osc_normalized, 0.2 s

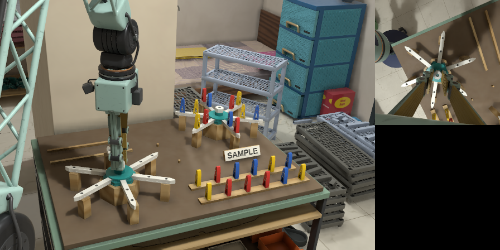R 459 -339 902, 0 0 -100, 86 -51 0, 27. Base. Camera -568 -77 1538, 82 -36 -45, -39 -92 5

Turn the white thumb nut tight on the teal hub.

[0.002, -0.002, -0.002, 0.000, 0.000, -0.501, 1.00, 0.000, 0.000, 0.000]
